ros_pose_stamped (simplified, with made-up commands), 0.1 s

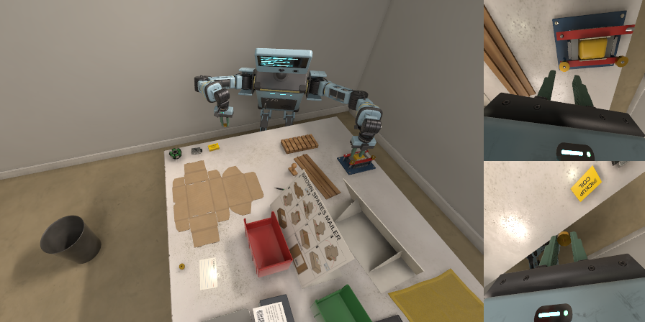R 501 -317 157, 1 1 -100, 0 -100 -1, 25. L 637 467 137, 0 0 -100, -11 99 0, 34. Base. Camera 1603 19 1107, -64 -14 -75, -18 98 -3
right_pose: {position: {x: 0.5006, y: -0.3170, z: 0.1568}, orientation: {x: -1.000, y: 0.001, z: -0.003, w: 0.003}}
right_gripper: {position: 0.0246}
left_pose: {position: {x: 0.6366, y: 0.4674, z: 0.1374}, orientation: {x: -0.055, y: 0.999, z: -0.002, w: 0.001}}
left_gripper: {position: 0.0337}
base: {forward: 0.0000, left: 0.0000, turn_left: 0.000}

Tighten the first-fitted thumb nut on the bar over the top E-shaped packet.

right_pose: {position: {x: 0.5007, y: -0.3169, z: 0.1569}, orientation: {x: -1.000, y: 0.001, z: -0.003, w: 0.003}}
right_gripper: {position: 0.0001}
left_pose: {position: {x: 0.6366, y: 0.4674, z: 0.1484}, orientation: {x: -0.056, y: 0.998, z: -0.001, w: 0.000}}
